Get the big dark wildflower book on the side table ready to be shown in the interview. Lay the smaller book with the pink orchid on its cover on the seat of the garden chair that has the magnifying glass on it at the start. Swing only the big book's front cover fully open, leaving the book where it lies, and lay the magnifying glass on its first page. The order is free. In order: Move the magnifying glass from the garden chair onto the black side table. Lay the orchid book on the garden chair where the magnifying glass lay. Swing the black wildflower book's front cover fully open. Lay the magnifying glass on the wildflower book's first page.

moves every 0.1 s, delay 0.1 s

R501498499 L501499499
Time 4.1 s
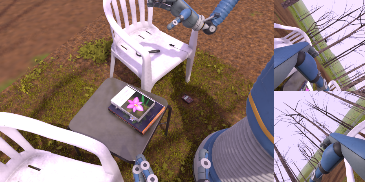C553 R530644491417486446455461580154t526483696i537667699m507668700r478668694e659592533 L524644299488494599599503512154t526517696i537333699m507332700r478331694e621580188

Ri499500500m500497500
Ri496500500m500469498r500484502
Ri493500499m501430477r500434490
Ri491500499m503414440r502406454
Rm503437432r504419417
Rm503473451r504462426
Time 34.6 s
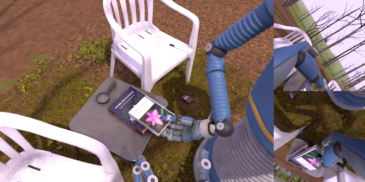C553 R536745390408504539504600499024t527561697i537611699m507611699r478611694e603677457 L524644299488494599599503512154t526517696i537333699m507332700r478331694e621580187

R501482500
R501472500
R501466501
R507462500
R516460501e501499502
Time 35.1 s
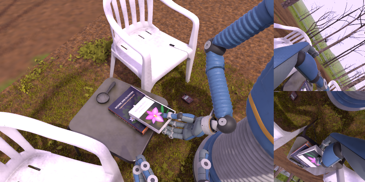C553 R537735390408506538506600498025t528561697i537612699m507611699r478609693e601675460 L524644299488494599599503512154t526517696i537333699m507332700r478331694e621580187

R529461507e508500506
R540465517502502504500
R546472529
R546480539503502505500
R543488547504502505500t500525490i500483496
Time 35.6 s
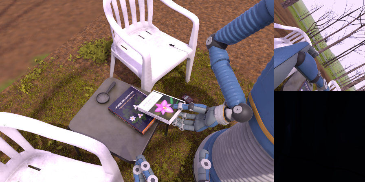C553 R553722398408507539506600497025t529561697i537613699m507611699r479608693e606673470 L524644299488494599599503512154t526517696i537333699m507332700r478331694e621580187

R540494552504503505500
R537498555e523485538
R534500556503503504500
R531502557503503504500
R529504559504503504500
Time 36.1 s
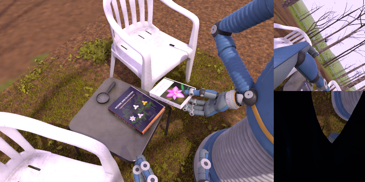C553 R568721421409504541503600498025t529561697i537613699m507611699r479608693e615664488 L524644299488494599599503512154t526517696i537333699m507332700r478331694e621580187

R526505560
R524506561503502503500t499524491e515469537
R522506561504503504500e514469536
R520507562504503504500e512469532
R517508562504503504500e508468530
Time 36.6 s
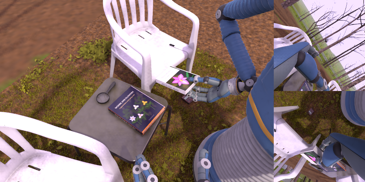C553 R578724447410499544500600501025t528561697i537613699m507611699r479608693e621650505 L524644299488494599599503512154t526517696i537333699m507332700r478331694e621580188

R514509563503503503500e506465530
R511509563503503502500e504465527
R508509564503503502500e503464526
R505510563e501465522
R502511563503502502500e500467520
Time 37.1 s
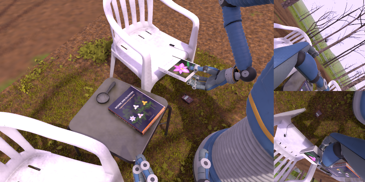C553 R582729474411496546497600504025t528561697i537613699m507611699r479608693e623635517 L524644299488494599599503512154t526517696i537333699m507332700r478331694e621580188

R498512563e499470516
R495514562503502502500
R490515561t498525491m501492498r499498500
R486516558502502501500
R483516552
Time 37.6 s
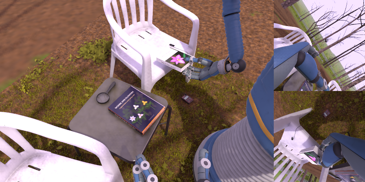C553 R579736501412493547495600506025t528561698i537613699m507611699r478608693e622624522 L524644299488494599599503512154t526517696i537333699m507332700r478331694e621580188

R481516544
R483515533e498492503
R485512524
R491506513
R496502505
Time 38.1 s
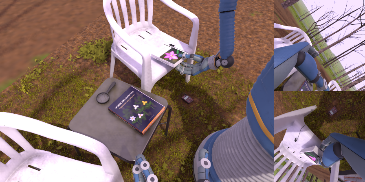C553 R572744515413493548495600507025t528561698i537612699m507611699r478608694e621622523 L524644299488494599599503512154t526517696i537333699m507332700r478331694e621580188

hold
hold
hold
R500504500500500500500
R500511500499500500500
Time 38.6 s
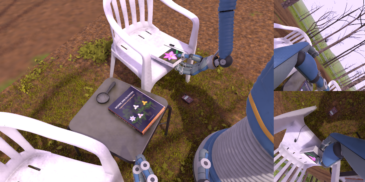C553 R571745516413495548498600505025t528561698i537612699m507611699r477608694e621621523 L524644299488494599599503512154t526517696i537333699m507332700r478331694e621580188

R501518500498500499500
R501520499498500498500
R501520499497500498500
R500519500497500498500t497525490m501492497r501497500
R501518499497500497500
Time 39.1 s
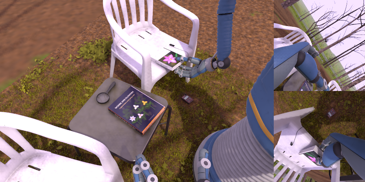C553 R571755516412499548500600501024t526562697i537613699m507612700r478610694e621626521 L524644299488494599599503512154t526517696i537333699m507332700r478331694e621580188

R501515499497500496500
R502509499t500522492m500490497r500493498
R501503500
R501500500
R501499500498500499500
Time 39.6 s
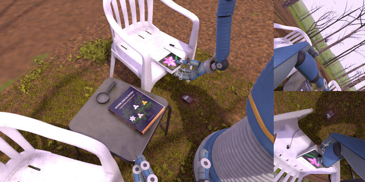C553 R571759516413502549502600500024t525563697i537612699m507612700r477612695e621628520 L524644299488494599599503512154t526517696i537333699m507332700r478331694e621580188

hold
R501498499497500499500
hold
hold
R500498499499499500500t502517494i499489497m500492497r501494498
Rt501506498i500496499m500497499r500498499
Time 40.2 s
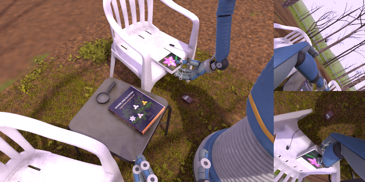C553 R572759516413503549503600499024t525562697i537612699m507612700r477612695e621627520 L524644299488494599599503512154t526517696i537333699m507332700r478331694e621580188

R500499500t500499500i500501500m500501500r500501500
Rt500498500i500502500m500502500r500502500
Rt500497500i500503500m500504500r500503500
Rt500497500i500504500m500504500r500504500
Rt501481500i500507500m500505500r500504499
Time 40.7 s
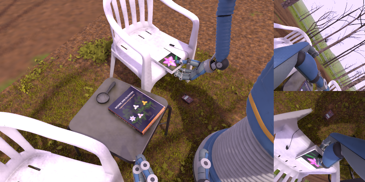C553 R571759516412503548503600498031t525559697i537615699m507615700r477615695e621627520 L524644299488494599599503512154t526517696i537333699m507332700r478331694e621580188

Rt501480501i500504501m500501500r500500499
R501498499i500500501m500498500r501497499
Rt501493500i500496500m500495499r501496500
Rt501498500i500494500m500494500
R501499500i500494500m500496500
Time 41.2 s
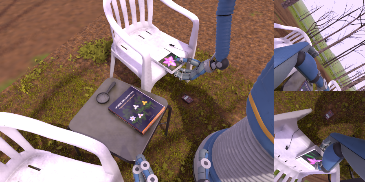C553 R571759515412504548503600498052t526538698i537617700m507615699r478614694e620626520 L524644299488494599599503512154t526517696i537333699m507332700r478331694e621580188

hold
R501500500
hold
R500500500
R501500498e503503500
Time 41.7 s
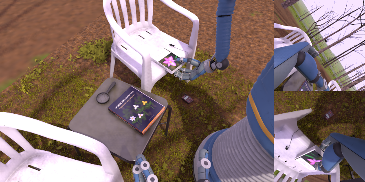C553 R572759515412504548503600498048t526538698i537612700m507612700r478613694e621627520 L524644299488494599599503512154t526517696i537333699m507332700r478331694e621580188

R508500491e505506499
R518500482e507510497
R527499473e507513495
R530498468500501499500e507515494
R525496472498503496500
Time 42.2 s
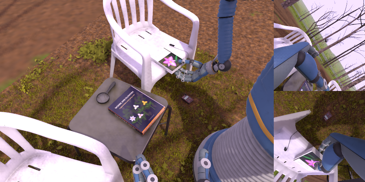C553 R577760510412504548504600498048t526538698i537612700m507612700r478613694e623630519 L524644299488494599599503512154t526517696i537333699m507332700r478331694e621580188

R517492479495505492500
R506487489492507490500
R499484494491508489500
R494482498491509489500
R492482501491509488500
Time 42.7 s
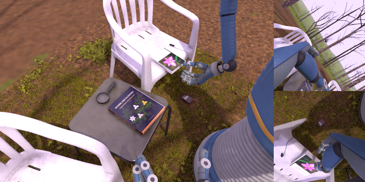C553 R583757503418520554516598488048t526538698i537612700m507612700r478613694e620621523 L524644299488494599599503512154t526517696i537333699m507332700r478331694e621580188

R488481504491508488500
R486482506491508489500
R484485509492507490500
R485488510492507491500
R485492513494505493500
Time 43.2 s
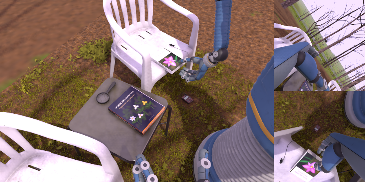C553 R578752506432543560533590472048t526538698i537612700m507612700r478613694e616604527 L524644299488494599599503512154t526517696i537333699m507332700r478331694e621580188

R484495514
R482497519
R479498523
R474497528
R469498532
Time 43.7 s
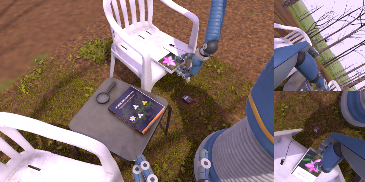C553 R572751512435548560535588468048t526538698i537612700m507612700r478613694e615597528 L524644299488494599599503512154t526517696i537333699m507332700r478331694e621580187

R467497535
R466497536
R468497535i499499499
R469497532
R475497527
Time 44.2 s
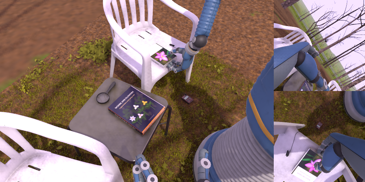C553 R557752527435548560535588468048t526538698i537611699m507612700r478613694e614594528 L524644299488494599599503512154t526517696i537333699m507332700r478331694e621580187

R481497520
R493496509503498501500
R508495493504495501500i501501501 L501499500
R522490476506492500500m500504501
R533484461506490500500m500504500
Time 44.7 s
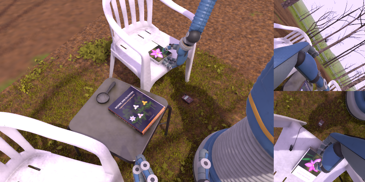C553 R554750530434548558537588470047t526538698i537612700m507611699r478613694e615592529 L524644299488494599599503512154t526517696i537333699m507332700r478331694e621580187

R533476453506490500500m500501500
R529473452505491500500
R519473456504493500500m500499500
R512475464503494500500
R506482477
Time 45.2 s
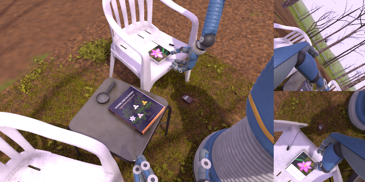C553 R565740510426545551541589481048t526538698i537612700m507612699r478613694e616589529 L524644299488494599599503512154t526517696i537333699m507332700r478331694e621580187

hold
hold
hold
hold
hold
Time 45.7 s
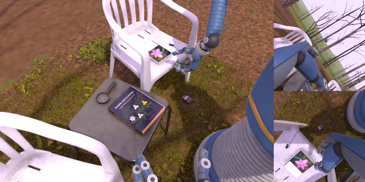C553 R566738508425544550541589483048t526538698i537612700m507612699r478613694e616589529 L524644299488494599599503512154t526517696i537333699m507332700r478331694e621580187

R501498498
hold
hold
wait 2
Rt500494501i499508501m500494497r500498499
Rt500477503i496526503m501474479r500480489
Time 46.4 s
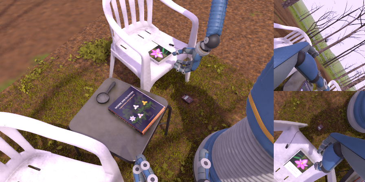C553 R566738507425544550541589483052t526535699i537617701m507608697r478612693e616589529 L524644299488494599599503512154t526517696i537333699m507332700r478331694e621580187

Rt500459501i493538501m502459448r502458462
Rt500456498i491544496m503469440r503454430
Rt501470497m502486452r504473433
Rt500482497i496515496m501498471r501494454
Rm501498485r500500485
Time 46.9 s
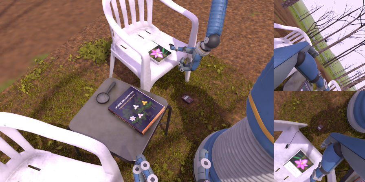C553 R566737507425544550541589483107t526485697i527666698m510571625r482564611e616589529 L524644299488494599599503512154t526517696i537333699m507332700r478331694e621580187

Rt500496499m500499492r500501493
R500498498t500504501i500496501r500501496
R494496491500499499500t500511502i500489502
R488493481t500515502
R483490467500498498500i500486501
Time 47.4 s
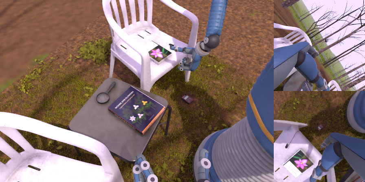C553 R564737505425545549542589483095t526492698i527656700m510570620r482565606e615590529 L524644299488494599599503512154t526517696i537333699m507332700r478331694e621580187

R482488457499498497500i500488500
R484487450499497496500t500502500i500489500
R486487447499496495500i500490500
R489487446499496495500t500502498i500489500
R491488445499495495500t500507499i500489500
